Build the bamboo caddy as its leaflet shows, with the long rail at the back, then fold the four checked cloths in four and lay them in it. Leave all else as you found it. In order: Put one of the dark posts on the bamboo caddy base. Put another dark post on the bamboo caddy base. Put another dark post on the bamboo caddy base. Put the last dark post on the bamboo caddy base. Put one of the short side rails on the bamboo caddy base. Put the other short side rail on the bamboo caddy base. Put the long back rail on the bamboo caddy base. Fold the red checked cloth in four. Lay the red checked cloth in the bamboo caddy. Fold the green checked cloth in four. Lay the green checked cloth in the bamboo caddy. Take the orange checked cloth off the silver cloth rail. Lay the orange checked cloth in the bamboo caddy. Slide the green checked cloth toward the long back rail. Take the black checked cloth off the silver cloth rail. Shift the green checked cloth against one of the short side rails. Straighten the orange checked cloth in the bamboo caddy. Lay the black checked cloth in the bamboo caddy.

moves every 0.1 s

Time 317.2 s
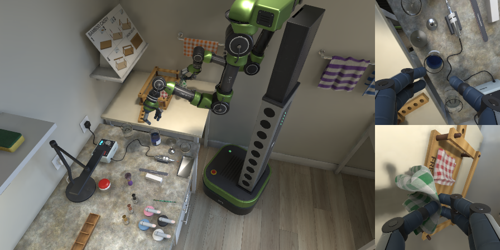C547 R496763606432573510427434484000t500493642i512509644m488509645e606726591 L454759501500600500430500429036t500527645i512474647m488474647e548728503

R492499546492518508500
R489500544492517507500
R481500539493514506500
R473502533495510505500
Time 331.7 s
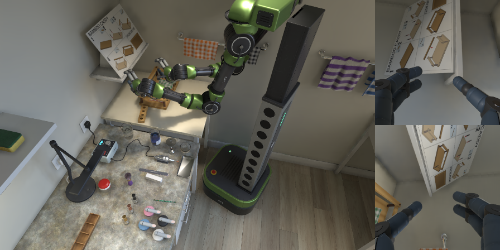C547 R460715574440500580499400500049t500467646i512532647m488532647e572707565 L419715543440500580500600500049t500534645i512468647m488468647e535725501

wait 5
R502499501 L502498501
hold
hold
L502499500
L502499500
hold
hold
B498502495
B493505485
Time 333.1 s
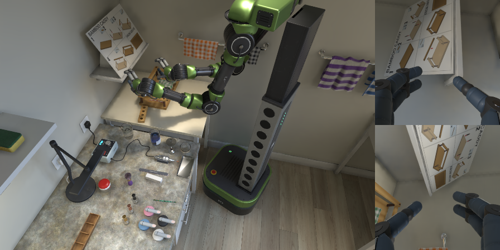C547 R461715575441500580499400500049t500467646i512532647m488532647e572708565 L420715545441500581500600500049t500534645i512468647m488468647e535725501

B488508474
B484512464
B480516454
B476519445
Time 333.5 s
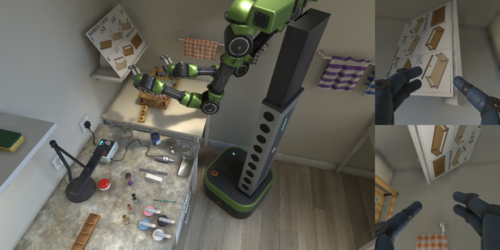C547 R467715581448500586499400500049t500467646i512532647m488532647e578708560 L424715555449500586500600500049t500534645i512468647m488468647e534725500

B472521437
B470524431
B468526425
B466528421
